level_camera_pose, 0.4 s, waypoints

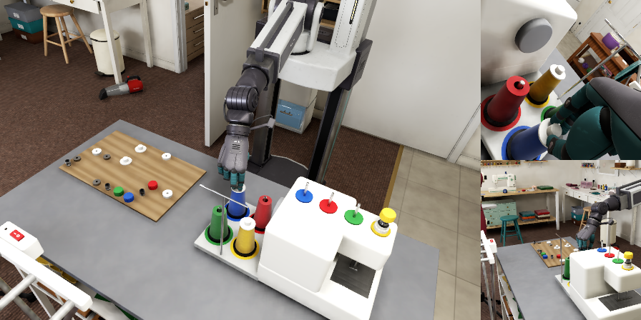R 35 659 665, 0 100 -1, -12 -1 -99, 10, tips 16 33 121, 23 60 122, 6 56 122, -8 29 65, -18 31 58. Base. Camera 798, 4 65 76, 100 -6 0
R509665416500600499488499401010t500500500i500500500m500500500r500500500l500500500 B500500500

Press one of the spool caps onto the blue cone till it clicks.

R509664416500600499488499401000t500509498i499496499m500496499r500500499l501500501
